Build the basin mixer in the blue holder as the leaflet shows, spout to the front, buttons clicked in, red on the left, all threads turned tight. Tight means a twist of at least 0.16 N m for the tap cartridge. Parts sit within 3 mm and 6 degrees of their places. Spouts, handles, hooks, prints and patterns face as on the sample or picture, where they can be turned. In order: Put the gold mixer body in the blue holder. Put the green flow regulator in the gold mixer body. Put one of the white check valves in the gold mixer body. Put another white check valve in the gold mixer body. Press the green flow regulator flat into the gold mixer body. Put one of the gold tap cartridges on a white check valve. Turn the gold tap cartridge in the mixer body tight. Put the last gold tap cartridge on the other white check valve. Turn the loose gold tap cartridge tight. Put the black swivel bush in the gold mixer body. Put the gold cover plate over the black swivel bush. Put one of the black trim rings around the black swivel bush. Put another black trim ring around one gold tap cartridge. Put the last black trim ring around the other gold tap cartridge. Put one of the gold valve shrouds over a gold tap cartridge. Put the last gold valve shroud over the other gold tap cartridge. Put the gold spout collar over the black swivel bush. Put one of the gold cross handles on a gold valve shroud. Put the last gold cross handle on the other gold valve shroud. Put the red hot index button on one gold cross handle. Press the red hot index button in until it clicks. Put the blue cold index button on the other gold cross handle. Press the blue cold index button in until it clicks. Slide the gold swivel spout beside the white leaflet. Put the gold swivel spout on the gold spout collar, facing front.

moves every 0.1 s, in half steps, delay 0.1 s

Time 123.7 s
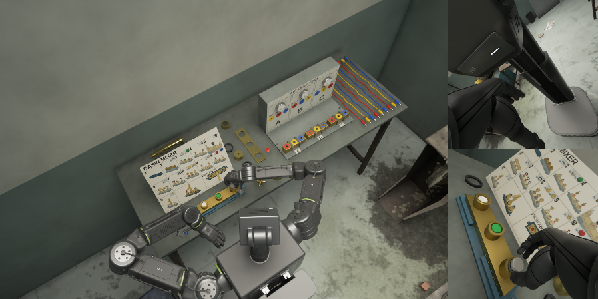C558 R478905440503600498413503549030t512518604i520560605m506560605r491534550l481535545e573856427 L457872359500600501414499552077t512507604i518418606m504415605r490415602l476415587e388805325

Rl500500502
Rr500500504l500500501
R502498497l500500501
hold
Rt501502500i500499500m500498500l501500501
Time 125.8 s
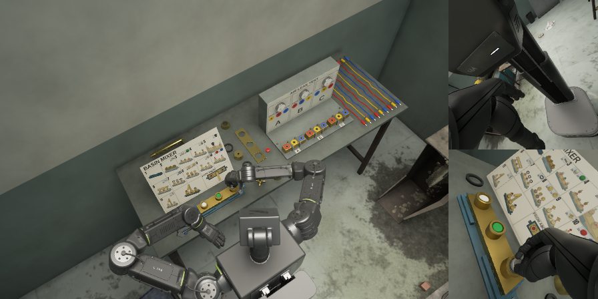C558 R478906440504600498413505549003t512531604i520549605m505544602r491534554l482533548e572856427 L457872359500600501414499552077t512507604i518418606m504415605r490415602l476415587e388805325

R499524502
R502524501
R502522501
hold
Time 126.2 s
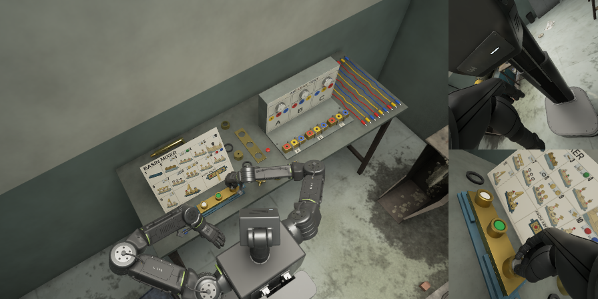C558 R478909439504600498413505549003t511530604i519548605m505542602r492534552l482533546e572856427 L457872359500600501414499552077t512507604i518418606m504415605r490415602l476415587e388805325

hold
hold
R507500501500500500500
R512486502502498504500
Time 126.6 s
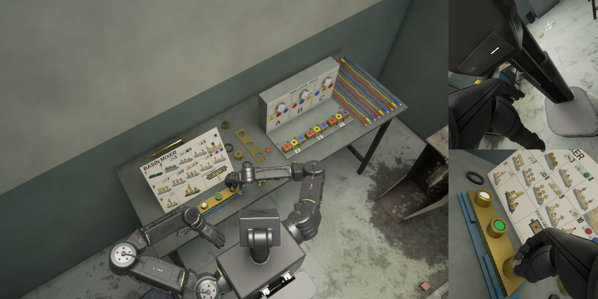C558 R478909439504600498413504549003t511529604i519548604m505542602r492534551l482533546e572856427 L457872359500600501414499552077t512507604i518418606m504415605r490415602l476415587e388805325

R513482500504496514500t502507498r500501500
R513484500506494525500t501505498i499496499m500501500r500501499
R511490496508492535500t501503499l500501500
R511494496510492536500t501503499i500498499m500499499l500501499
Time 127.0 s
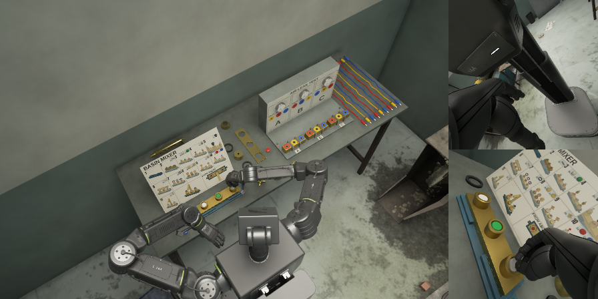C558 R479907440497600499412498548000t513536602i519546604m505546604r492534551l482533546e576856426 L456873360500600501414499552077t512507604i518418606m504415605r490415602l476415587e388805325

R505496497507494526500t500494502i501503501m500503502r500499505l500499504
Rt500500501i501500500m500500501r500499504l501499503
Rt501507498i500497499m500497499r500500501l501500501
Rt500496502i500501501m501502501r500500499l501500500
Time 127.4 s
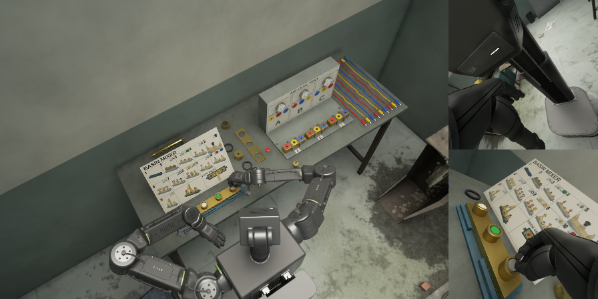C558 R480906440481598503412481544000t513534603i520547605m505547605r492534554l482533549e583856422 L457872359500600501414499552077t512507604i518418606m504415605r490415602l476415587e388805325

Rt499494502r500500501l500500501
Rt500496501i500501501m500503501
Rt506499500i501507502m500503501
Rt526512495i503529501m500514504r500498507l500499502
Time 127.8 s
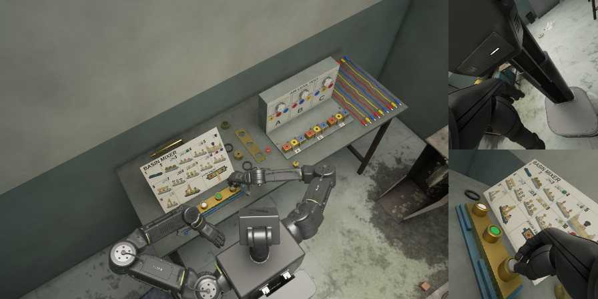C558 R479906440480598503412481544003t513532604i520548605m506548605r492534554l482533549e583856422 L457872359500600501414499552077t512507604i518418606m504415605r490415602l476415587e388805325

Rt539526484i504555491m500548502r498513534l499501516
Rt535538471i503561477m499568488r493552545l492524536
Rt514543464i500542478m498562478r494582524l484561527
Rt494534471i498520485r495577494l485566508
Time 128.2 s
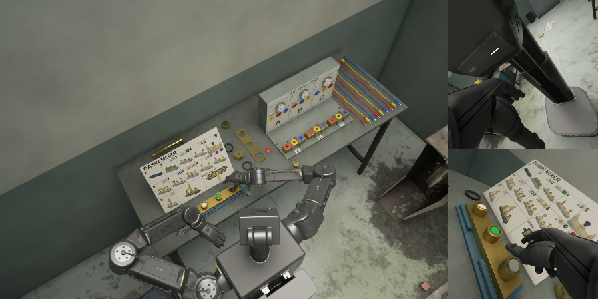C558 R480906440481598503412481544028t551553591i524598600m506591609r490544589l482534567e583856422 L457872359500600501414499552077t512507604i518418606m504415605r490415602l476415587e388805325

Rt494518482l488546489
Rt494506495i498496503m499501498r500513488
Rt499492505i493475517m499479512r501492506l499501499
Rt494480512i492448522m499435512r503451517l504476511
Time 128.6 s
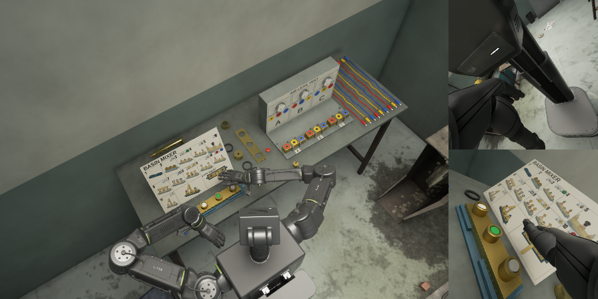C558 R480906440480598503412481544023t550586562i522617586m504626589r485620584l465599576e583856422 L457872359500600501414499552077t512507604i518418606m504415605r490415602l476415587e388805325

Rt484468510i494434514m501416482r505421495l512443503
Rt474462501i499446504m502436463r506428467l515438479
Rt477470496m502472465r503461459l510458464
Ri501489498l505486472
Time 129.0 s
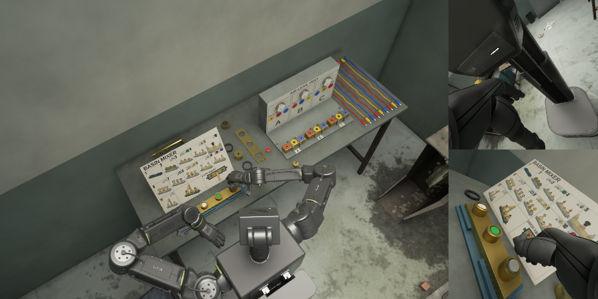C558 R480906440481598503412481544000t538563574i513560608m504550591r490555595l474559586e583856422 L457872359500600501414499552077t512507604i518418606m504415605r490415602l476415587e388805325

Rt492491498m501498494l503499490
Rt496498498i500497499m500500496r500500495l501500496
R501500498502500504500t498499498m500500497r500500496l501501497
R502502497502498510500
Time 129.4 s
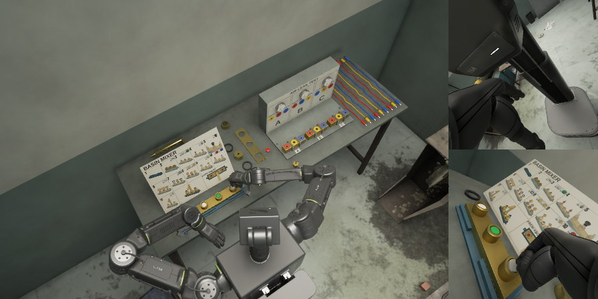C558 R480906440481598503412481544000t519538570i515542605m505536565r491534560l481532553e583856422 L457872359500600501414499552077t512507604i518418606m504415605r490415602l476415587e388805325

R504504495504496514500
R504506495505496517500
R504506495505496517500
R504506495503496515500
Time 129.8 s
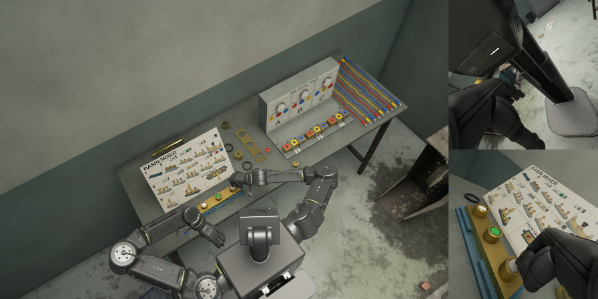C558 R480907440474596505413475542000t518538568i514540605m505537563r491534556l482533550e585857420 L457872359500600501414499552077t512507604i518418606m504415605r490415602l476415587e388805325

R502508497503496512500
R502514497
R501520498
R500522497
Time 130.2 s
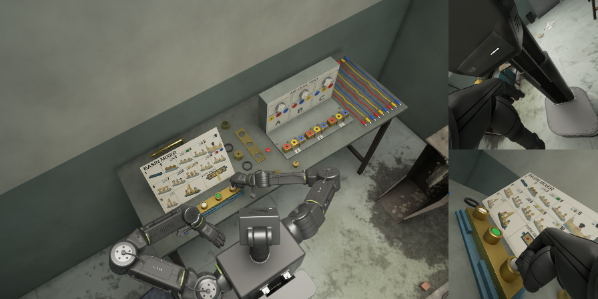C558 R480909440467594505414467540000t518537568i514540605m505537563r491534556l482533550e587858418 L457872359500600501414499552077t512507604i518418606m504415605r490415602l476415587e388805325

R501528498i500499500
R501534498
R500536500
R498534499
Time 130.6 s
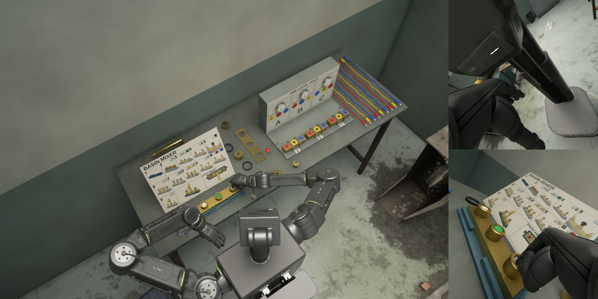C558 R480911439466594506415466539000t518537568i514541605m505537563r491534556l482533550e587860418 L457872359500600501414499552077t512507604i518418606m504415605r490415602l476415587e388805325

R501534498i500499500
R502534497
R501528498
R501526498
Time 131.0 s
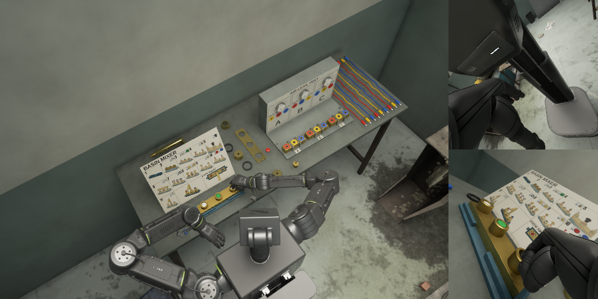C558 R480915440465594506415466539000t518537568i514541605m505537563r491534556l482533550e586862417 L457872359500600501414499552077t512507604i518418606m504415605r490415602l476415587e388805325

hold
R498526499
Ri500497499
hold
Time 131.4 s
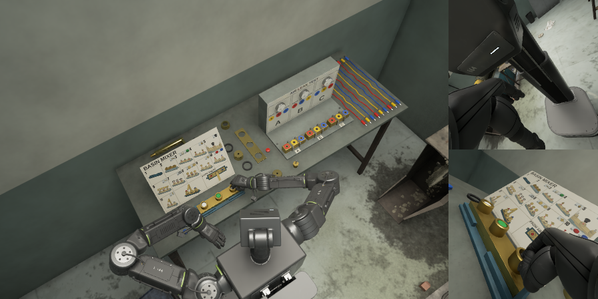C558 R480915439465593506415465539000t518537568i514542605m505537563r491534556l482533550e586862417 L457872359500600501414499552077t512507604i518418606m504415605r490415602l476415587e388805325

R498528499
R498530499
hold
hold
R500530500
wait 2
R500520500i501497499
R500508500
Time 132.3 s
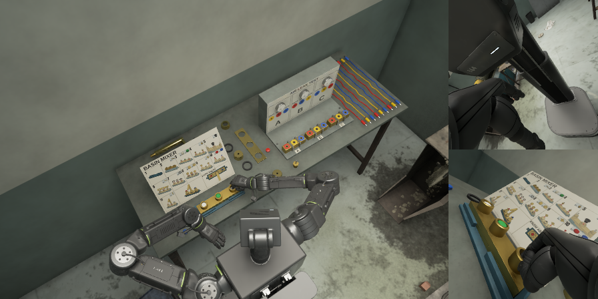C558 R480915439464593506415465539000t518537568i514541605m505537563r491534556l482533550e586862417 L457872359500600501414499552077t512507604i518418606m504415605r490415602l476415587e388805325

R500494500i501496499
R500480500i501495498
R500466497
R501456496i500499500
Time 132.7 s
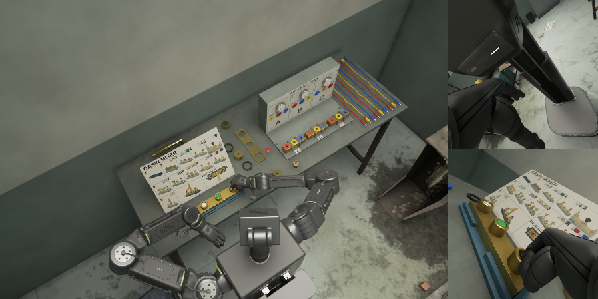C558 R480914440466594505414467540000t518537568i515539604m505537563r491534556l482533550e586861417 L456873360500600501414499552077t512507604i518418606m504415605r490415602l476415587e388805325

R496456492
R486458486
R468468477
R448480466i499501500
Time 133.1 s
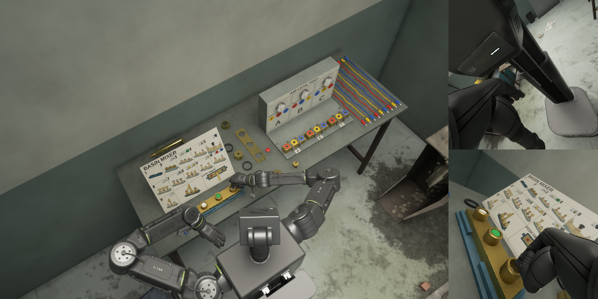C558 R479907439466594506414467540000t518537568i515538604m505537563r491534556l482533550e587858419 L457872359500600501414499552077t512507604i518418606m504415605r490415602l476415587e388805325

R434490458
R428496453e436542510
R434502458
R448510466
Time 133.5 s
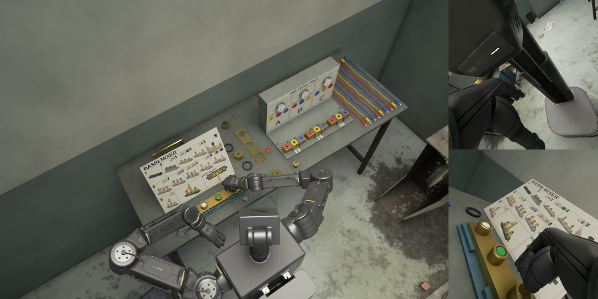C558 R471904434466594505414467540000t518537568i515538604m505537563r491534556l482533550e579864420 L457872359500600501414499552077t512507604i518418606m504415605r490415602l476415587e388805325

R468512477
hold
R497502495
hold
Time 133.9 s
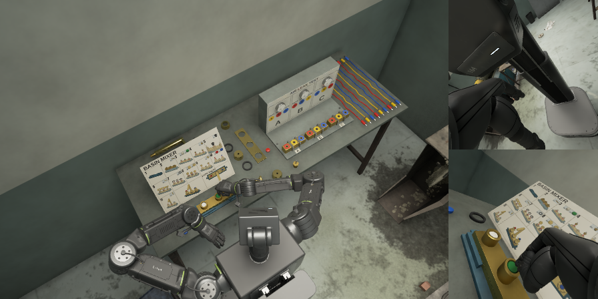C558 R462906428466594505414467540000t518537568i515538604m505537563r491534556l482533550e572868420 L457872359500600501414499552077t512507604i518418606m504415605r490415602l476415587e388805325

hold
Rt503500500i499504501m499499496r500500496l500499497
hold
Rt503500500m500499496r500499497
Rt503500500m500499496r500499498l500499498
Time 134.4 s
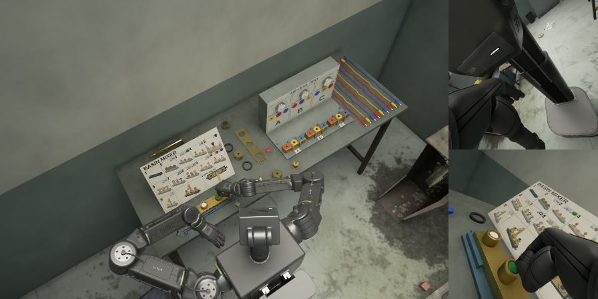C558 R462906428466594505414467540000t520536568i515538604m504536560r491534553l482532548e572868420 L457872359500600501414499552077t512507604i518418606m504415605r490415602l476415587e388805325

Rt503500500r500499498
Rt503500500m500499497r500499497
Rt503500499m500499497
Rt503500499m500499498
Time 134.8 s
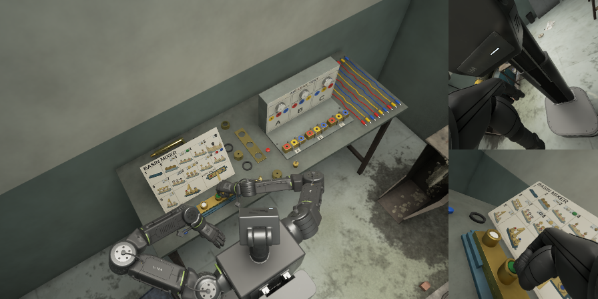C558 R462906428466594505414467540000t523536568i515539604m504535556r491533551l481531546e572868420 L457872359500600501414499552077t512507604i518418606m504415605r490415602l476415587e388805325

Rt503500499
Rt503500500
Rt503500499
Rt503500499
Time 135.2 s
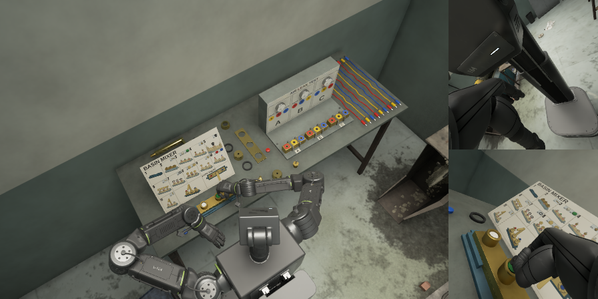C558 R462906428466594505414467540000t527536567i515538604m505534554r491532549l481531546e572868420 L457872359500600501414499552077t512507604i518418606m504415605r490415602l476415587e388805325

Rt503500499
R500500497t503500499
R498506499
R497514500
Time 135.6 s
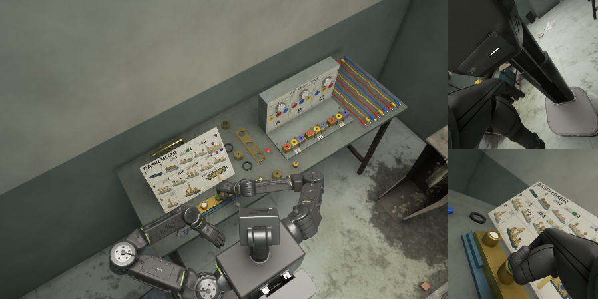C558 R462906428466594505414467540000t531536566i515538604m505534554r491532549l481531546e572868420 L457872359500600501414499552077t512507604i518418606m504415605r490415602l476415587e388805325

R497518500
R498520499
R501520498
R501520498499502502500
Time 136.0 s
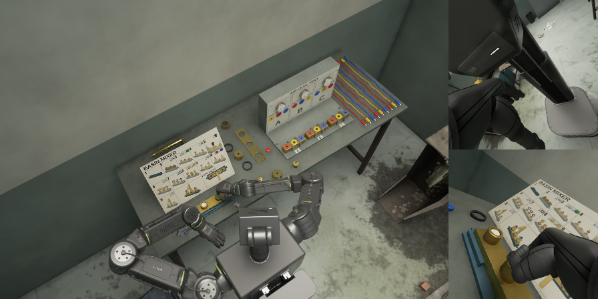C558 R461909429466594505414467540000t532536566i515538604m505534554r491532549l481531546e571870419 L457872359500600501414499552077t512507604i518418606m504415605r490415602l476415587e388805325

R501520498
R501524498
R501524498i500503501
R501528498
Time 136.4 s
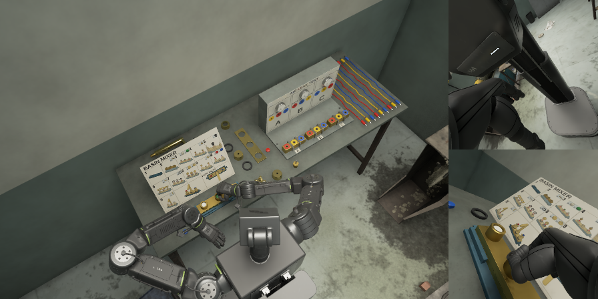C558 R461911428465594505415466540000t532536566i515537604m505534554r491532549l481531546e571871418 L457872359500600501414499552077t512507604i518418606m504415605r490415602l476415587e388805325

R500534500
R498538499500500497500
R497536500
R500532497i499504501
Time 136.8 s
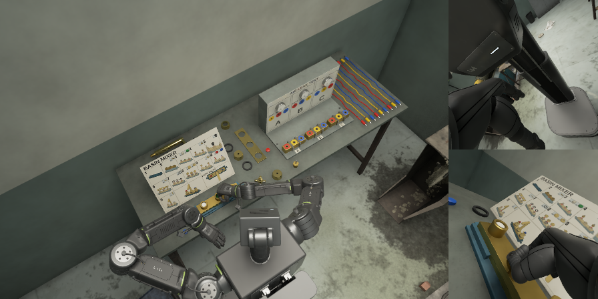C558 R461914429465594505415466540000t532536566i516535603m505534554r491532549l481531546e571873417 L457872359500600501414499552077t512507604i518418606m504415605r490415602l476415587e388805325

R502538497
R502542497
hold
R502538497
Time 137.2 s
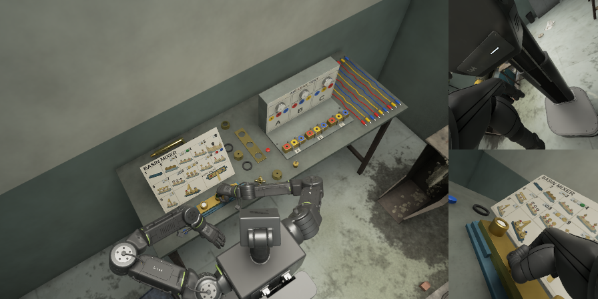C558 R461916429465594505415466540000t532536566i516533602m505534554r491532549l481531546e571873417 L457872359500600501414499552077t512507604i518418606m504415605r490415602l476415587e388805325

Ri499504501
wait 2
R504528495
R505518494
R505506494i500502501
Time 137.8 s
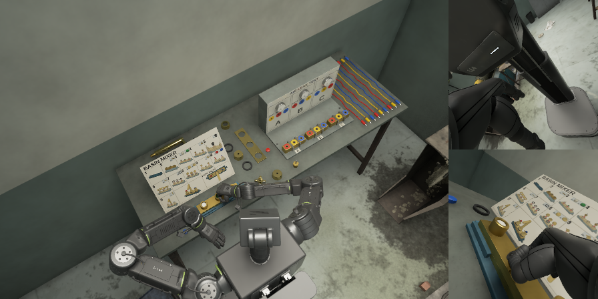C558 R461916429465594505415466540000t532536566i516532602m505534554r491532549l481531546e571873417 L457872359500600501414499552077t512507604i518418606m504415605r490415602l476415587e388805325

R503496493
R503486493501500498500
R503480493501500498500
R503478493
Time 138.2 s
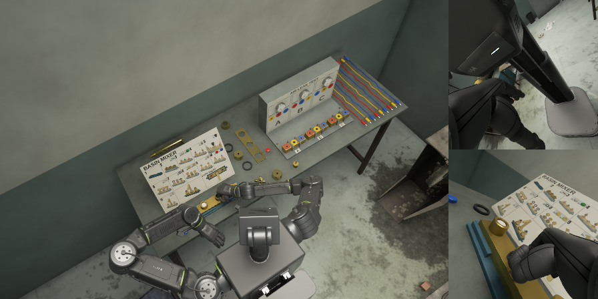C558 R461915429467594505414468540000t532536566i516534602m505534554r491532549l481531546e571873417 L457873360500600501414499552077t512507604i518418606m504415605r490415602l476415587e388805325

hold
Ri500498499
hold
hold
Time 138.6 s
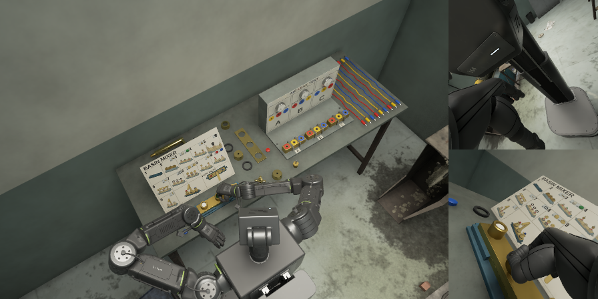C558 R462913428467594505414468540000t532536566i515538604m505534554r491532549l481531546e571872418 L457872359500600501414499552077t512507604i518418606m504415605r490415602l476415587e388804325

R493486492e490492510
R481472485
R463468473
R444474461
